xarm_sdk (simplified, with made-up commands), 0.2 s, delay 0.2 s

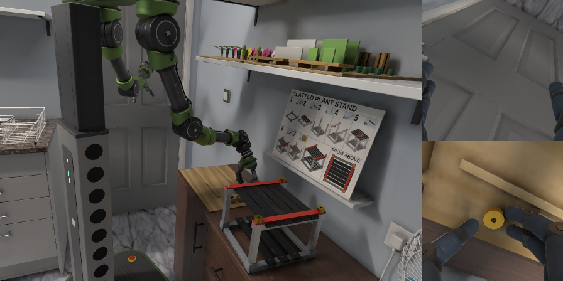R 572 -306 837, 0 1 -100, -22 98 1, 29, tips 0 -24 145, 12 22 147, -12 23 146. L 532 686 1110, 33 34 -88, -94 6 -33, 126, tips 0 75 145, 12 -74 147, -12 -74 147. Base. Camera -440 -1066 1471, 66 68 -32, 73 -67 8
right.set_servo_cartesian([572.0, -306.4, 837.3, 179.6, 0.0, -167.4])
right.set_gripper_position(198)
right.move_thumb(0.0, -23.9, 145.2)
right.move_index(11.5, 22.4, 147.1)
right.move_middle(-11.5, 22.7, 146.3)
left.set_servo_cartesian([531.8, 686.1, 1110.1, -159.2, 20.1, -86.4])
left.set_gripper_position(850)
left.move_thumb(0.0, 75.2, 145.4)
left.move_index(11.5, -74.1, 146.5)
left.move_middle(-11.5, -74.1, 146.5)
base.move(0.0, 0.0, 0.0)

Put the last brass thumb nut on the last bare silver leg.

right.set_servo_cartesian([572.8, -306.7, 826.2, 180.1, 0.0, -166.9])
right.set_gripper_position(202)
right.move_thumb(0.0, -23.2, 144.7)
right.move_index(11.5, 22.3, 147.2)
right.move_middle(-11.5, 23.2, 146.4)
left.set_servo_cartesian([531.5, 686.0, 1110.3, -159.2, 20.2, -86.4])
base.move(-0.1, 0.0, 0.0)
